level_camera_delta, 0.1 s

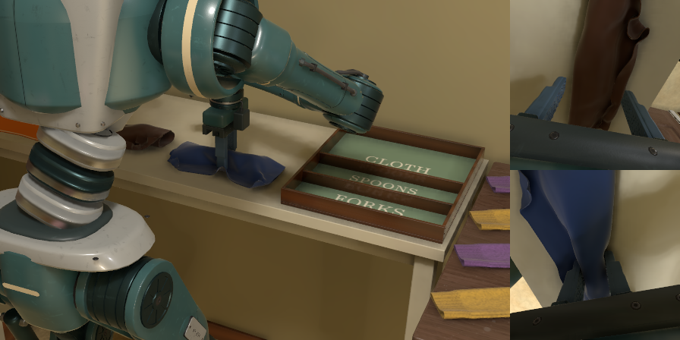R -51 706 1388, 0 100 -3, 43 2 90, 26. L -293 651 1525, 0 100 -1, -39 -1 -92, 75. Base. Camera 719, 0 46 89, 100 -1 0

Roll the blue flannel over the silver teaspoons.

R500501500500500500497 L500500500 B500500500
